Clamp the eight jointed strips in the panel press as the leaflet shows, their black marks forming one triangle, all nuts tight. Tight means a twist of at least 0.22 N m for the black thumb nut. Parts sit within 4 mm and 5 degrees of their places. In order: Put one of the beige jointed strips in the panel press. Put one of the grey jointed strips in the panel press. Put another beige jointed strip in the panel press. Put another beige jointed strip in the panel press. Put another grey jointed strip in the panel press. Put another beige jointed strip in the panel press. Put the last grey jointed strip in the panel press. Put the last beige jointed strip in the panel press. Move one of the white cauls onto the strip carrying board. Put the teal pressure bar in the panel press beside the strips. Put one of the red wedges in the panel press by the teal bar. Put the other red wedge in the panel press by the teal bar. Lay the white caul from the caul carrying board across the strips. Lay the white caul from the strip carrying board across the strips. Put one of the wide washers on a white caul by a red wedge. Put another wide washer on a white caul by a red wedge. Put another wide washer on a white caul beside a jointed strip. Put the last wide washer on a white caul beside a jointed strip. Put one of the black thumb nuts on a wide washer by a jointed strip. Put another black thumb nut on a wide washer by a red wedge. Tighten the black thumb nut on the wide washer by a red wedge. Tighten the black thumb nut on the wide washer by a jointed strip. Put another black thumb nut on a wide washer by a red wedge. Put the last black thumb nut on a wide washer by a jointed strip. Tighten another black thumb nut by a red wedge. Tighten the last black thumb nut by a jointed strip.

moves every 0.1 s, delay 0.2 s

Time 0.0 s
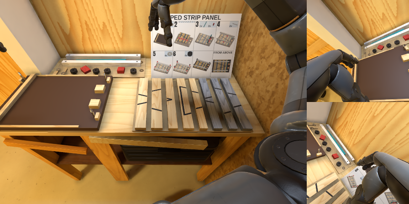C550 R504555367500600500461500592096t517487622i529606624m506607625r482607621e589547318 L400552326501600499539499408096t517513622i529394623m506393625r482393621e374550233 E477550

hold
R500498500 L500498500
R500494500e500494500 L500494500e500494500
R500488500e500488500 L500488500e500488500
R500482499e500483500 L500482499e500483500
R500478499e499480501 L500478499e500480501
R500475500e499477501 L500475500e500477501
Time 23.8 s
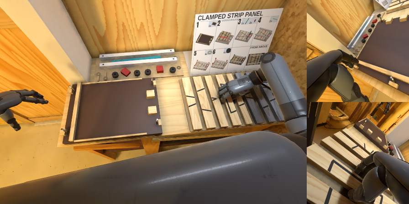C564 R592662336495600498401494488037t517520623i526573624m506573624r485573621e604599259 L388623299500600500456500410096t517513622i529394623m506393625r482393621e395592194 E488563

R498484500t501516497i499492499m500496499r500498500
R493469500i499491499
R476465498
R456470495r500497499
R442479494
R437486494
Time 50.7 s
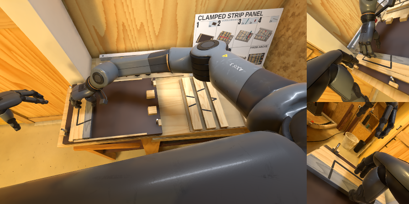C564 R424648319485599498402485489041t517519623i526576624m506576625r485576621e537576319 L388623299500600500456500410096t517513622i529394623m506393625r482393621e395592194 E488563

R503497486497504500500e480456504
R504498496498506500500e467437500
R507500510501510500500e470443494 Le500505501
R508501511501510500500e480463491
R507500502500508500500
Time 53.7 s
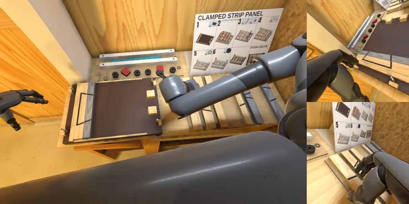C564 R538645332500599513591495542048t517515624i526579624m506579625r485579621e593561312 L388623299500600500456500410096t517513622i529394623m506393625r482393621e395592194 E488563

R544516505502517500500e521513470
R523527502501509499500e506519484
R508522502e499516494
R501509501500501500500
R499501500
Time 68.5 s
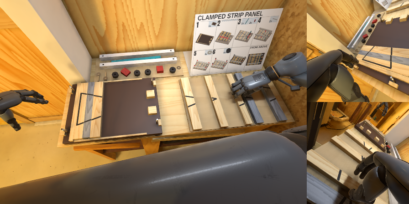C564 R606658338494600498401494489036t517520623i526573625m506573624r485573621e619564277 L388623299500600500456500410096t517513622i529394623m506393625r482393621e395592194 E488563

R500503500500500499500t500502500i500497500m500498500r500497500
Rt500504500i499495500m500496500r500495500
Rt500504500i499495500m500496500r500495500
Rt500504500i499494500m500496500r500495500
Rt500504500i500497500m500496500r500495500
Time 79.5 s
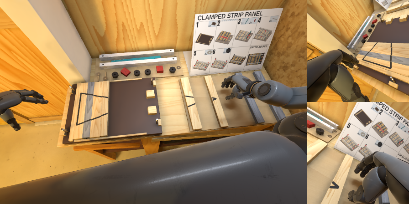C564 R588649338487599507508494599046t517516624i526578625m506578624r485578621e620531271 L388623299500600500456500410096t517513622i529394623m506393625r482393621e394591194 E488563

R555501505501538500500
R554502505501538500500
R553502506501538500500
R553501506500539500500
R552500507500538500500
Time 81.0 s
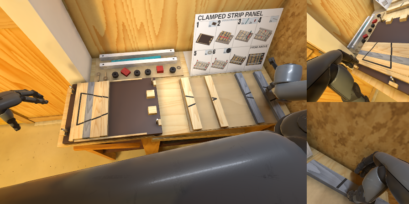C564 R647654344505599515599494510046t517516624i526578625m506578624r485578621e619537278 L388623299500600500456500410096t517513622i529394623m506393625r482393621e395591194 E488563

R499520500
R499512500
Rt500504500i500497500m500498500r500497500
R500500499t500506500i500495500m500496500r500495500
Rt500506500i500495500m500496500
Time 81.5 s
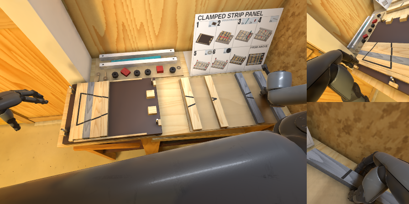C564 R646663343504599514599495510046t517516624i526578625m506578624r485578621e618543282 L388623299500600500456500410096t517513622i529394623m506393625r482393621e394591194 E488563

R500500500t500505500i499494500m500496500r500495500
Rt500504500i500497500m500496500r500495500
Rt500499500i500499500m500496500r500499500
Rt500501499i500498499m500501500
Rt500507499i500494499m500500499r500499500
Rt501514497i499492498m500498499
Rt501517497i499490498m500496499r500498499
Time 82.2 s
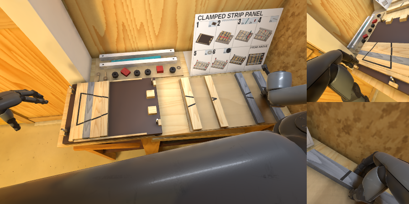C564 R646663343504599514599495510036t517520623i526572625m506573624r485573621e618543282 L388623299500600500456500410096t517513622i529394623m506393625r482393621e395591194 E488563

R500497500r500497499
R497486500
R491476499r500498500
R472480496
R451491494
R441498495
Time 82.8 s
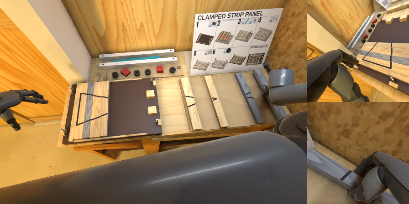C564 R644658343504599514599495510034t516522623i526571625m506572624r485572621e619540279 L388623299500600500456500410096t517513622i529394623m506393625r482393621e394591194 E488563

R440500495e496504511
R440501494e495506514
R444502494e494509516
R459511495
R477519497
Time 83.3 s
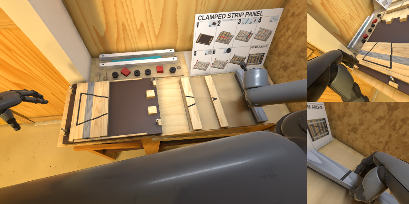C564 R615655339504599515599494510034t516522623i526571625m506572624r485572621e618540282 L388623299500600500456500410096t517513622i529394623m506393625r482393621e395591194 E488563

R491515499
R498505500
hold
hold
hold
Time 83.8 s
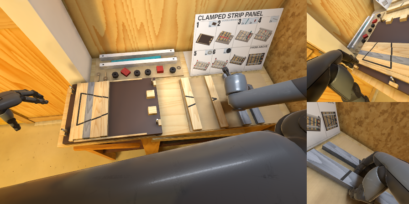C564 R602661338504599514599494510034t516522623i526571625m506572624r485572621e615546288 L388623299500600500456500410096t517513622i529394623m506393625r482393621e395591194 E488563

hold
Re502503497
Re505508492
Re506511488 Le501502500
Rt503515497r500497499e506511488 Le501501501
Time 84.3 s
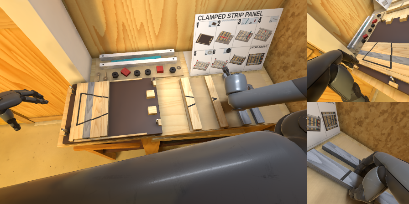C564 R602661338504599514599495510034t516522623i526571625m506572624r485572621e615546288 L388623299500600500456500410096t517513622i529394623m506393625r482393621e395591194 E488563

Re505512488
Re505514487
Re505513486
Re504515486
Re504515485
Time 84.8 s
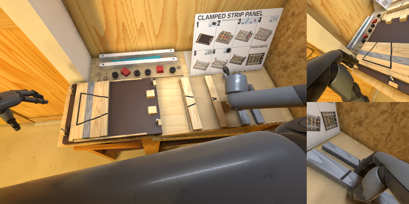C564 R602661338504599514599495510034t518522624i526571625m506572624r485572621e618552281 L388623299500600500456500410096t517513622i529394623m506393625r482393621e395592194 E488563

R500500499e503516485
Re503517483
Re502520481
Re500524480
Rt501515496r500499500e498527479
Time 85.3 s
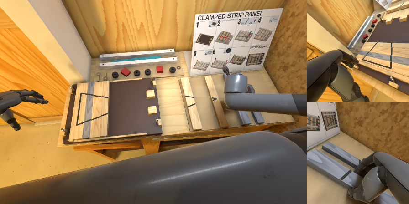C564 R602661338504599514599495510034t518522624i526571625m506572624r485572621e620561273 L388623299500600500456500410096t517513622i529394623m506393625r482393621e395592194 E488563

R500500499500499499500e497528477
Re494530476
Re490532475
Re487534475
R500501499e483535476
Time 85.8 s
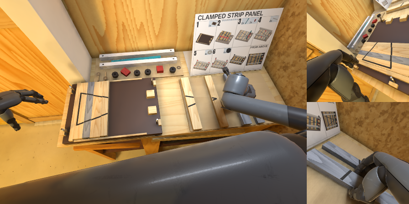C564 R602661338504599514599494511033t517522623i526571625m506572624r485572621e619575261 L388623299500600500456500410096t517513622i529394623m506393625r482393621e395592194 E488563

Re479535477
Re476534478
Re478527484
R500500499
hold
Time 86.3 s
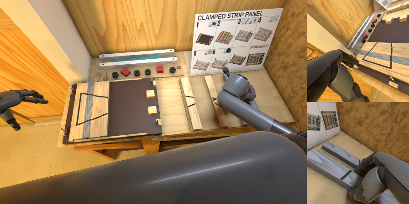C564 R602661338504599514599495511033t517522623i526571625m506572624r485572621e609594248 L388623299500600500456500410096t517513622i529394623m506393625r482393621e395592194 E488563

hold
R499503501500501500500
R498505502500501501500t500511498i500493499
R498503502t500504500i500498500m500499500r500499500
Rt500499500i500501500m500501500r500501500
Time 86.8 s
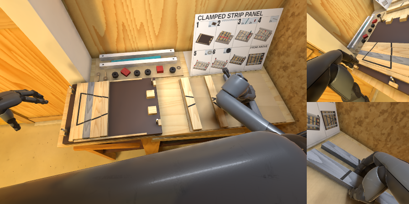C564 R603661338504599515599494511033t517522623i526571625m506572624r485572621e606597246 L388623299500600500456500410096t517513622i529394623m506393625r482393621e395592194 E488563

R500500500t500499500i500501500m500502500r500502500
Rt500499500i500502500m500502500r500503500
Rt500498500i500502500m500503500r500503500
Rt500497500i500503500r500503500
hold
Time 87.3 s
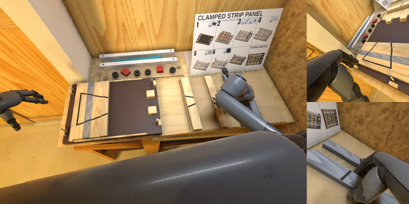C564 R602662339503599514599495510038t517520623i526573625m506574624r485574621e606598246 L388623299500600500456500410096t517513622i529394623m506393625r482393621e395592194 E488563

Ri500502500
Rm500501500
R500497500
R500483500500498500500
R500470500500493499500t500497500i500503500m500503500r500503500
R500476499500481498500t500496500i500504500m500504500r500504500
R501491498500468498500t500496500r500504500e524464480
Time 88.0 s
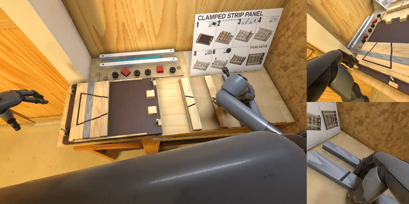C564 R602659339503599515599495511044t517517623i526577625m506577624r485577621e607597246 L388623299500600500456500410096t517513622i529394623m506393625r482393621e395592194 E488563

R501498498500462498500e525457480
R501499498500461498500
R501499499501461498500
R500500499501460498500e515457491
R500500499500460498500
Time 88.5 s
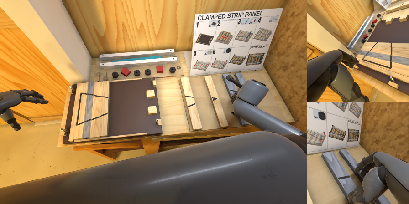C564 R602653338500599515582492556051t517513623i527580625m506581624r484581621e618579237 L388623299500600500456500410096t517513622i529394623m506393625r482393621e395592194 E488563

R501499499500461498500
R502499500501461498500
R502499500501460498500
R502499500500461499500
R502499500500461498500
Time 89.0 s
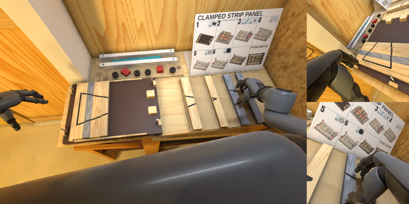C564 R602653338493599513515488598052t517513623i527580625m506581624r484581621e624560236 L388623299500600500456500410096t517513622i529394623m506393625r482393621e395592194 E488563

R502499500500461498500
R502499500500461498500
R502499500500461498500e500502531
R502499500500461498500
R502499500499461498500
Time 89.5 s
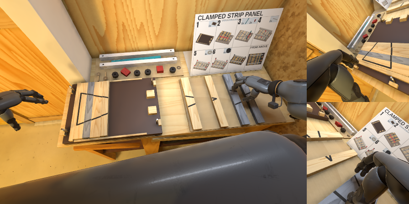C564 R602652337490599507444489582052t517513623i527580625m506581624r484581621e625553248 L388623299500600500456500410096t517513622i529394623m506393625r482393621e395592194 E488563

R501498501499461497500
R501498501500461497500
R501500501500462498500
R500505501499470498500
R500509501499480498500
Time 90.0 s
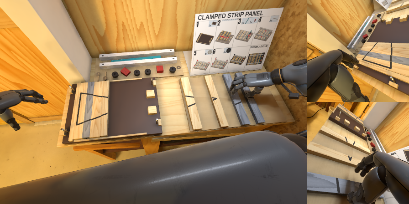C564 R603651337492600500403492523052t517513623i527580625m506581624r484581621e623558264 L388622299500600500456500410096t517513622i529394623m506393625r482393621e395592194 E488563

R500508500499490499500
hold
hold
R500500499500500500500
R500500500
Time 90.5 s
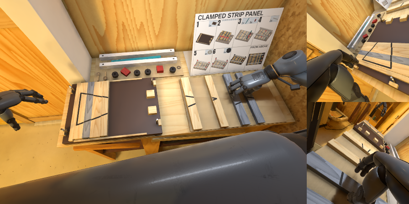C564 R603654337494600497401494490052t517513623i527580625m506581624r484581621e620564272 L388622299500600500456500410096t517513622i529394623m506393625r482393621e395592194 E488563

hold
hold
hold
hold
R499507499t500503500i500499500r500497500
R498515499501500500500t500507500i500497500m500499500
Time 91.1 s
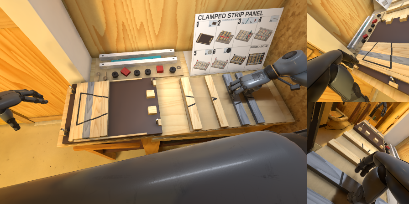C564 R603654337494600497401494490052t517513623i527580625m506581624r484581621e620564272 L388622299500600500456500410096t517513622i529394623m506393625r482393621e395592194 E488563

R499518500t500502500i500498500m500498500r500498500
R500517500t500504500i500498500m500499500r500499500
R500510500t500498500m500498500
Rt500502500i500497500m500498500r500497500
Rt500504500i499495500m500496500r500495500
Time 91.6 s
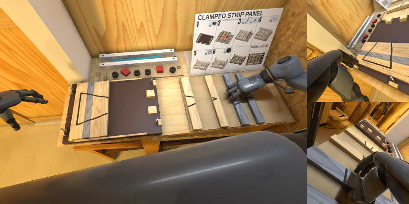C564 R602661337494600498401494490046t517517623i526578625m506579624r485579621e618569273 L388622299500600500456500410096t517513622i529394623m506393625r482393621e395592194 E488563

Ri499494500m500496500
R500500500t500504500i499494499m500496500r500495500
Rt500504500i500499499m500496500r500495500
Rt500499500m500496501r500495500
Rm500496500r500500499
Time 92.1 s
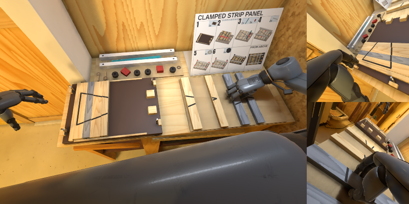C564 R602662337494600498401494490037t517520624i526573625m506575624r485573621e618570273 L388622299500600500456500410096t517513622i529394623m506393625r482393621e395592194 E488563

Rt500501500i500501501m500501500r500499500
Rt501509499i500498500m500500499
Rt501515497i500494499m500499499r500499500
R500498500t501517496i499492498m500496499r500497499
R500484500m500495499
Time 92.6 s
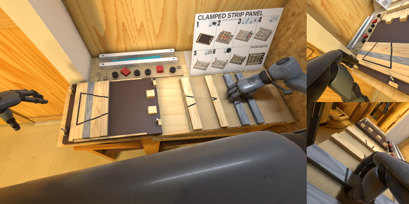C564 R602662337494600498401494490037t517519624i526573625m506572625r485572621e618570273 L388622299500600500456500410096t517513622i529394623m506393625r482393621e395592194 E488563

R498468500i499491499m500494499
R488456499
R475453497
R458467496
R443485495
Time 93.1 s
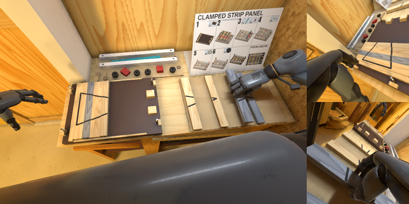C564 R600650337494600498401494490033t517522623i526572625m506572624r485572621e621560270 L388622299500600500456500410096t517513622i529394623m506393625r482393621e394592194 E488563

R437496495
R437499495
R437500494
R437500494
R437499494
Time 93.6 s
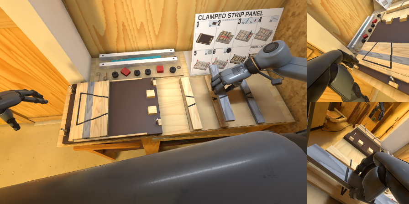C564 R575641334495600498401494490033t517522623i526572625m506572624r485571621e622552270 L388622299500600500456500410096t517513622i529394623m506393625r482393621e395592194 E488563

R436499495
R436499495
R437499495
R437499495
R437499494
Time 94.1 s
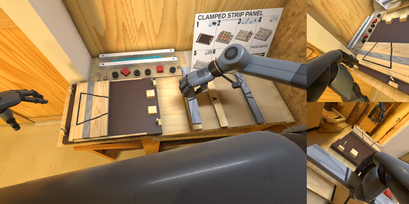C564 R537641331494600498401494490033t517522623i526572625m506572625r485571621e618562279 L388622299500600500456500410096t517513622i529394623m506393625r482393621e395592194 E488563

R437499494500500500500
R437499494e467524529
R437498494e462523529
R437498494e459518529
R437499495
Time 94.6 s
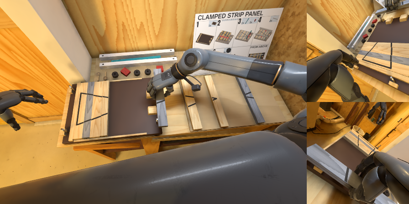C564 R506641328495600498401495489033t517522623i526572625m506572625r485571621e603575296 L388622299500600500456500410096t517513622i529394623m506393625r482393621e395591194 E488563

R437500495
R439503494
R443507494
R462518496
R482526498
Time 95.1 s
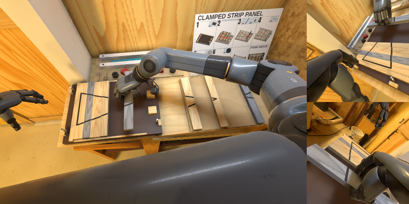C564 R468642324495600497401495489033t517522623i526572625m506572625r485571621e578584310 L388623299500600500456500410096t517513622i529394623m506393625r482393621e395592194 E488563

R496519500
hold
hold
R500500500
R499502500500499500500
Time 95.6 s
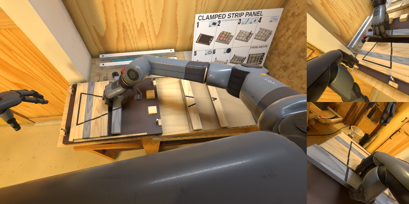C564 R457650323494600498401494489033t517522623i526572625m506572625r485571621e567589311 L388623299500600500456500410096t517513622i529394623m506393625r482393621e395592194 E488563

R500507499499498501500
R500513499499497502500
R500515500499498502500
R500513500t500511498i500494499m500496499r500498500
R501508500500500500500t500504500i500498500m500499500r500499500
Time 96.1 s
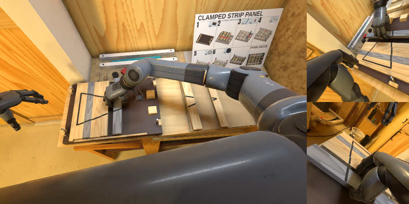C564 R457654323493600497401493487033t517522623i526572625m506572625r485571621e566591309 L388623299500600500456500410096t517513622i529394623m506393625r482393621e395592194 E488563

R500503500t500499500i500501500m500501500r500501500
Rt500499500i500501500
Rt500499500i500502500m500502500r500502500
Rt500498500i500503500m500503500r500503500
Rt500497500i500503500m500503500r500504500
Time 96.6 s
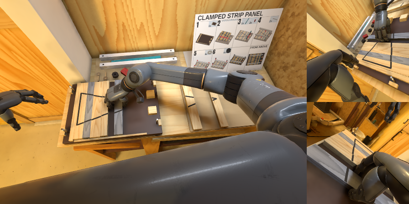C564 R457657324492600496401492486037t517520624i526573625m506573625r485572621e565593308 L388623299500600500456500410096t517513622i529394623m506393625r482393621e395592194 E488563

hold
Rt500499500
Rm500501500
R500499499500500501500
R502498499499500507500
R504496500498500514500
